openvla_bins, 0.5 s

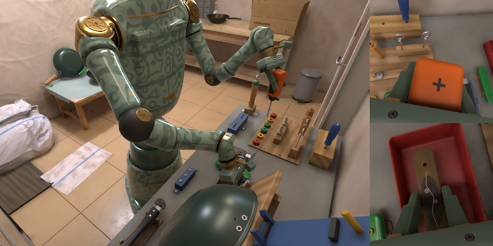R 203 245 758, 39 87 29, -57 48 -67, 31. L 384 -153 874, 36 93 3, -82 33 -46, 42. Base. Camera 700, 0 -80 -60

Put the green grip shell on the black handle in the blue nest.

128 141 137 128 129 127 102 128 128 128 128 128 128 74 128 128 128
